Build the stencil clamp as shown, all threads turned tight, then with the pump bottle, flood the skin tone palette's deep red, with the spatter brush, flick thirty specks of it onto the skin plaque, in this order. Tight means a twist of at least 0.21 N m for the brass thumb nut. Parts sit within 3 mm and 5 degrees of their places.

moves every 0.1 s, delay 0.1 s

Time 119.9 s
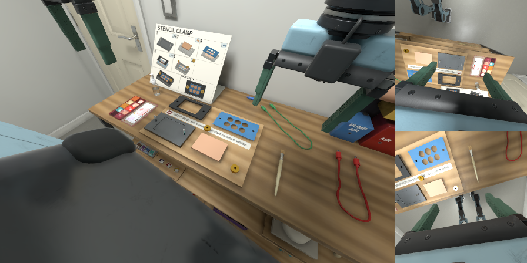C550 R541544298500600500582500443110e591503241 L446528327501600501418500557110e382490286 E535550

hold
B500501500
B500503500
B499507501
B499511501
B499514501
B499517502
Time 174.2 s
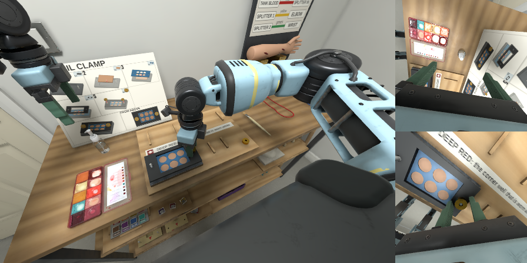C546 R494599322499600500515500599038e571535328 L408559331500600500456500590110e396529258 E476546

R500501500500448499500
R500500500500448500500e499499500
R500500500500448500500
R500499500500448500500
R500500500500448500500
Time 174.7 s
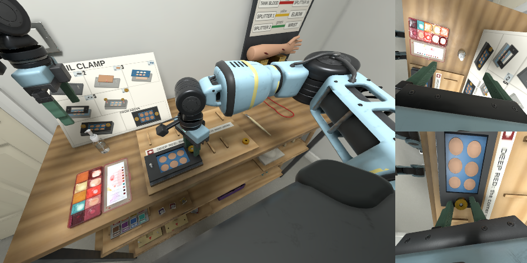C546 R494598321499600500426499567038e571535328 L408559330500600500455500590110e396529258 E476546

R500500500500449500500e499500500
R500500500500449500500
R500500500500448500500
R500500500500448500500
R500500500500448500500e499499500
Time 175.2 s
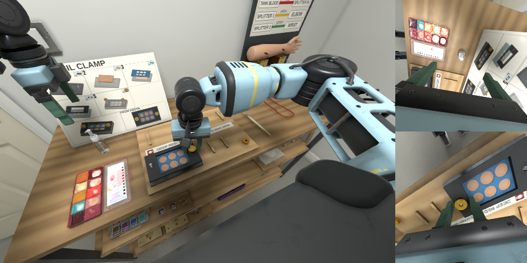C546 R494598321499600499403499476038e571537328 L408559330500600500456500590110e396528258 E476546

R500500500500448500500
R500500500500448500500
R500500500500452500500
R500500500500470500500
R500500500500489500500
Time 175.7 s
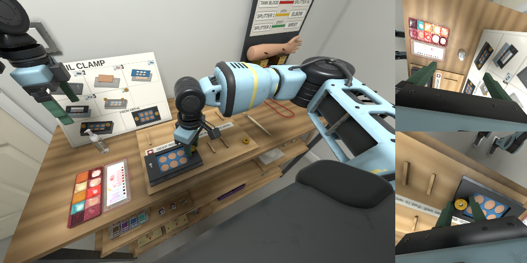C546 R494598321499600500460499408038e571538328 L408559330500600500455500590110e396528258 E476546

hold
R500500500500500500476
hold
hold
hold
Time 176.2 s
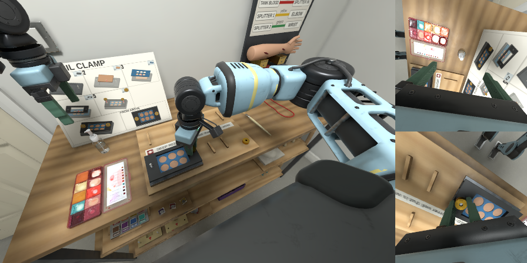C546 R494598321500600500464500407025e571538328 L408559330500600500455500590110e396528258 E476546

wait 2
R500500500500524500500e501496500
R500500500500547500500
R500500500500554500500e502498500
R500500500500555500500
R500500500500555500500e500495499
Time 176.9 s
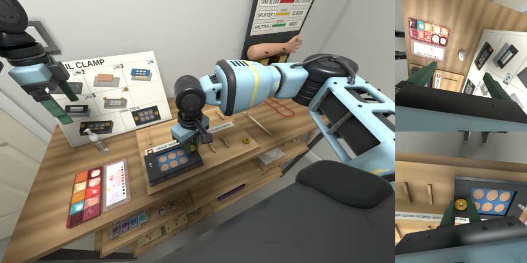C546 R494597321499600499421499439025e571536328 L409558330500600500456500590110e396528258 E476546

R500500500501555500500
R500500500501555500500
R500500500500555500500e499498500
R500500500500555500500
R500500500500555500500
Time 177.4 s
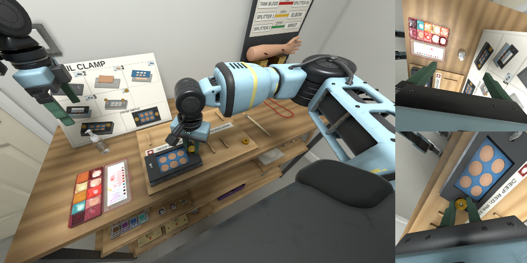C546 R494598321499600500407499538025e571536328 L408560331500600500455500590110e396529258 E476546

R500500500500556500500e500498500
R500500500501556500500
R500500500501555500500e501497500
R500500500501555501500
R500500500501555500500e499494499
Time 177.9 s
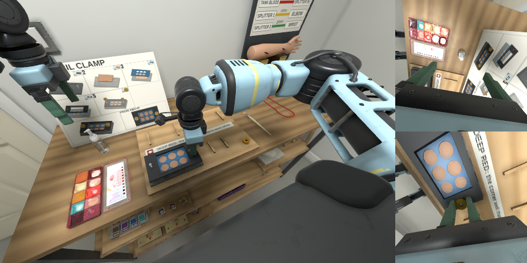C546 R494597321499600500486500599025e571534328 L408558330500600500455500590110e396528258 E476546

R500500500500555500500
R500500500500555500500
R500500500500555500500e498497500
R500500500500555500500
R500500500500556500500
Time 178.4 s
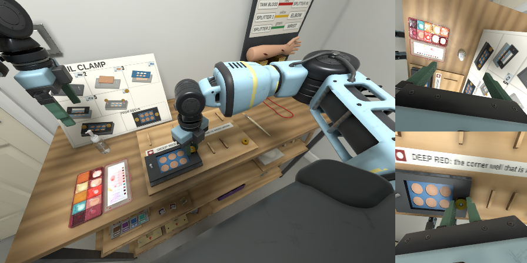C546 R494599321499600500578501562025e571534328 L408560331500600500455500590110e396529258 E476546

R500500500501556500500e499495500
R500500500501555500500
R500500500500555500500
R500500500500555500500e499495499
R500500500500555500500
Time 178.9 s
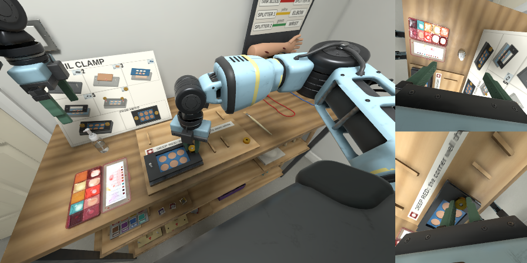C546 R494597321500600500593500463025e571531327 L409558330500600500456500590110e396528258 E476546

R500500500500552500500
R500500500500537500500
R500500500501519500513e500497500
R500500500501507500500
R500500500500502500500
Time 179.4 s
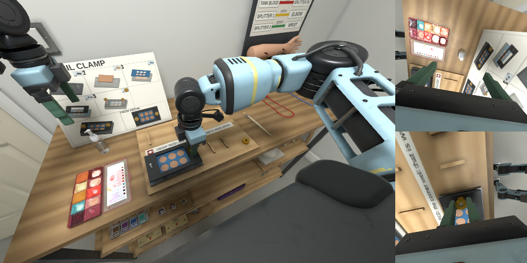C546 R494598321500600500542500409029e570530327 L408559330500600500455500590110e396528258 E476546

hold
R500500501500496500500
R500500500500478500500
R500500500500459500500e501500501
R500500500500450500500
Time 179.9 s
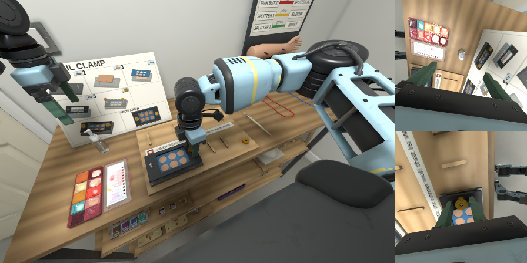C546 R494598321500600500553500415038e570531327 L408559330500600500455500590110e396528258 E476546

R500500500500448500500
R500500500500448500500
R500501500500448500500e499501500
R500500500500448500500
R500500500500448500500
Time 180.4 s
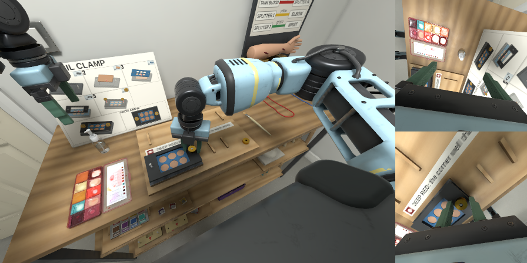C546 R494599321499600500600501495038e571532328 L408559330500600500455500590110e396528258 E476546

R500501500500448499500
R500500500500448500500e498501500
R500500500500448500500
R500499500500452500500
R500500500500470500500
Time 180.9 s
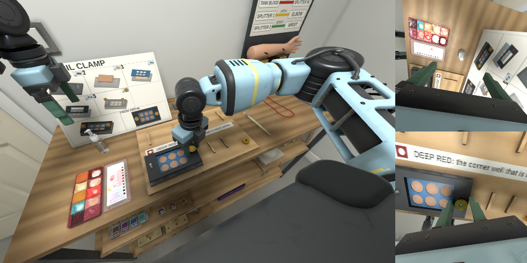C546 R494598321499600500560501580038e571534328 L408559330500600500455500590110e396528258 E476546

hold
hold
R500500500500500500476
hold
hold
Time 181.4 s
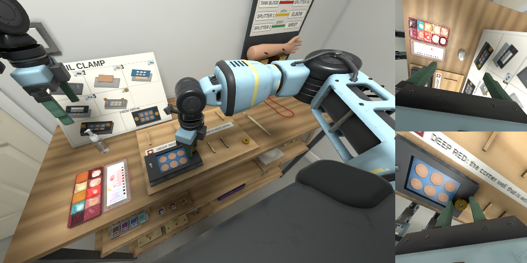C546 R494598321499600500536501593031e571535328 L408559330500600500455500590110e396528258 E476546

hold
R500500500500504500500
R500500500500520500500e500497500
R500500500500538500500
R500500500500546500500
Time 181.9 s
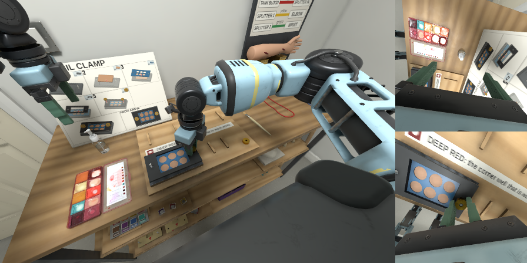C546 R494598321499600500548501588025e571533328 L408558330500600500455500590110e396528258 E476546

R500500500500548500500e498494499
R500500500500548500500
R500500500500548500500
R500500500500548500500
R500500500500548500500e500497500
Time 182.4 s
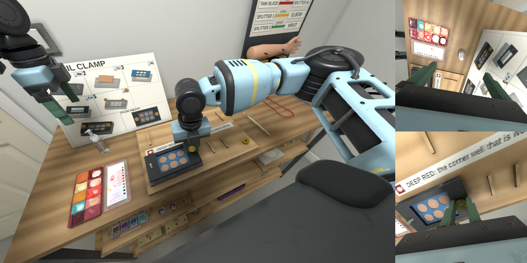C546 R494599321499600500596501527025e571533328 L408559331500600500455500590110e396529258 E476546

R500500500500548500500
R500500500500544500500e499495500
R500500500500527500500
R500500500500510500500
hold
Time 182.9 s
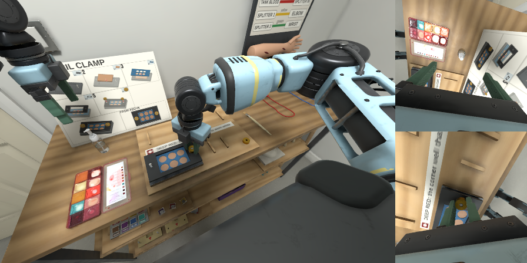C546 R494598321500600500584500446025e570530327 L408558330500600500455500590110e396528258 E476546

hold
R499500500500500500515
hold
R500500500
hold
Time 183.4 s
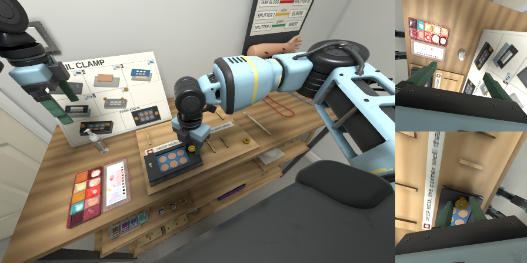C546 R494598321500600500582500442040e570530327 L408558330500600500456500590110e396528258 E476546

R501499500
R501493500
R504486501500499500500
R513484504500496500500
R523487507500492500500
R529492508500480500500
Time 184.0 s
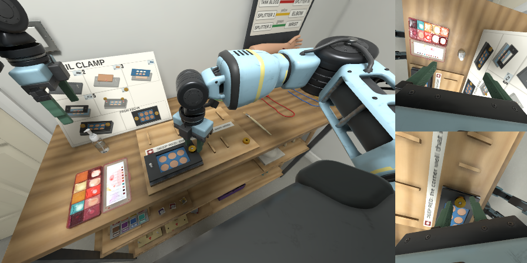C546 R497593322500600500583501445040e574528327 L409558330500600500455500590110e396528258 E476546

R530497508500468500500e530503494
R530500509500460500500e529502492
R530500509500456499500
R531501508499454499500
R530498509500454500500
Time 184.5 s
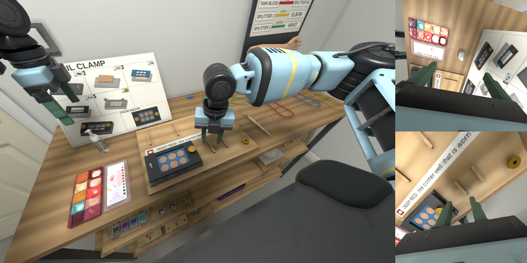C546 R513592327499600500600501502040e590531323 L408559330500600500455500590110e396529258 E476546

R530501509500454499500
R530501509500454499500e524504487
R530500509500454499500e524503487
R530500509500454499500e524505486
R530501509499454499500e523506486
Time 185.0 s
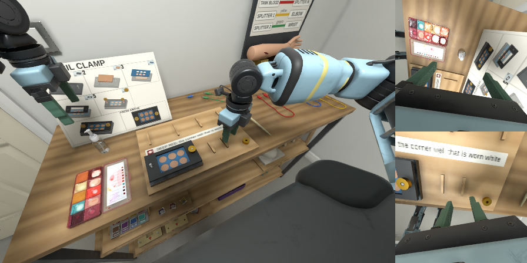C546 R529591332499600500563500577040e605534316 L408559330500600500455500590110e396528258 E476546

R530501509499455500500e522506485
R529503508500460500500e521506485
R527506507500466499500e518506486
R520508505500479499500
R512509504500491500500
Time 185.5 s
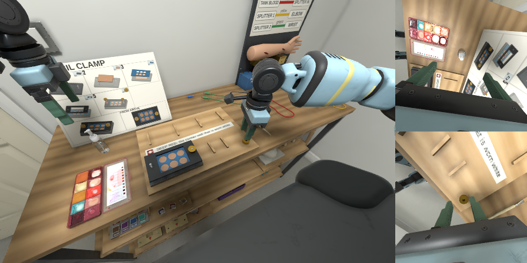C546 R545593336500600500491500600040e617537308 L408559330500600500455500590110e396528258 E476546

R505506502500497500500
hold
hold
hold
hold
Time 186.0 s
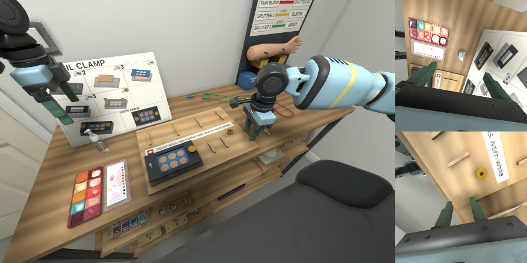C546 R548595337500600500482500598040e619539306 L408559330500600500455500590110e396528258 E476546

hold
hold
R496500503
R491500508
R483500515500501500500
R477499519
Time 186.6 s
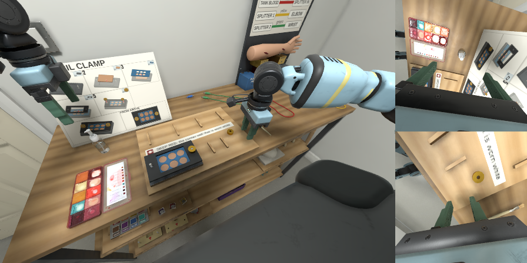C546 R545595340500600500483500598040e617538308 L408559330500600500456500590110e396528258 E476546

R476499519499502500500
R479500517
R485500513500501501500
R492500508
R497500503
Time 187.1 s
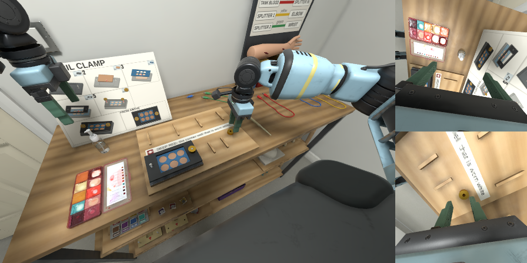C546 R535595349499600499485501599040e606537316 L408559330500600500455500590110e396528258 E476546

hold
hold
R500500500
Re500496500
hold
hold
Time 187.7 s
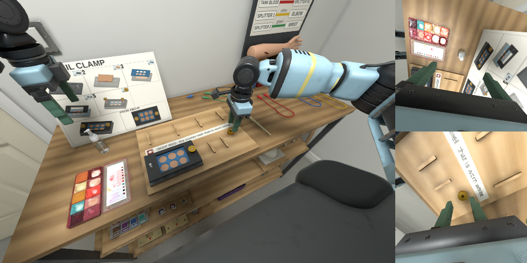C546 R534595349499600499485501599040e605536317 L408559330500600500455500590110e396528258 E476546

hold
hold
R499507502501501499500
R498514503
R498519502
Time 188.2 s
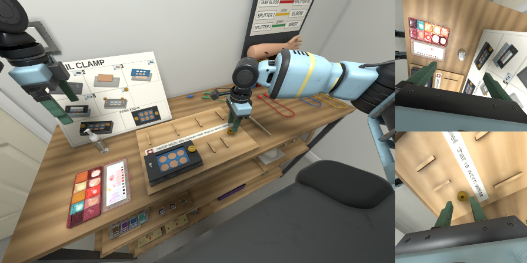C546 R534596349500600500486500599040e605536317 L408558330500600500455500590110e396528258 E476546

R500519501
R500515500
R500509501
hold
R500501500
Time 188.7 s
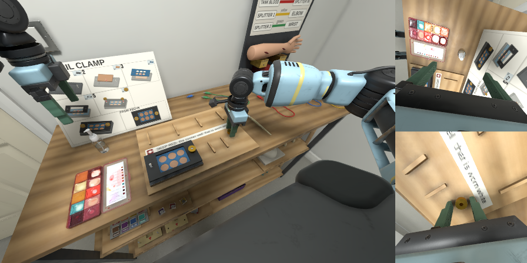C546 R533604350500600500486500599040e604539318 L408558330500600500456500590110e396528258 E476546

R500500500500500500475
hold
hold
hold
hold
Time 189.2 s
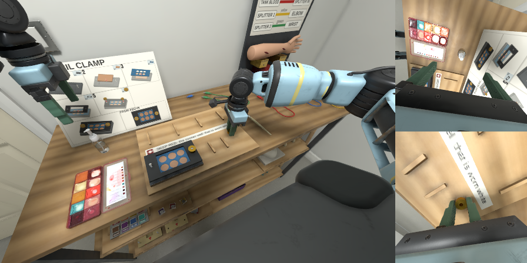C546 R533604350500600500486500599026e604539318 L408558330500600500456500590110e396528258 E476546

hold
R500492500
R499482499
R496469497500497500500
R490462494500491500500e494482502
R476468486500480500500
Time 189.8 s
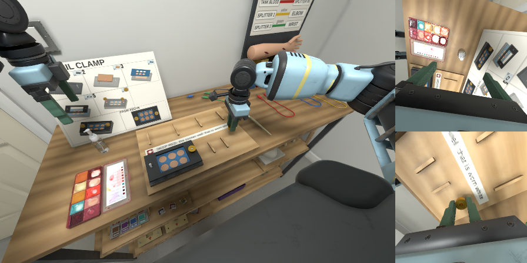C546 R532594349500600500483500598026e604537318 L408558330500600500456500590110e396528258 E476546

R463480478500470500500
R455492474499463500500
R452497472499460500500
R450500470500459500500e459495514
R450500470500460501500e456494511
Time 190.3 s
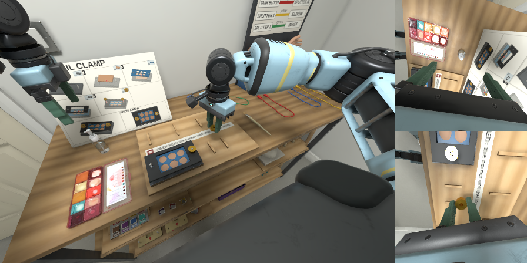C546 R511587336500600500428500569026e589532324 L408559330500600500455500590110e396528258 E476546

R450500471500460501500e454496508
R450500471500459500500
R451500470500459500500
R451500470499460501500
R451500471499460501500e450502497
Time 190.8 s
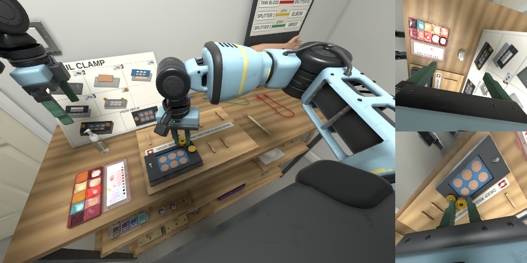C546 R486587321501600500400501506026e563531328 L408559330500600500455500590110e396528258 E476546

R452501471500460500500e450499493
R458504475500464501500
R467508480500471501500
R481511489500482501500
R493511496500492500500
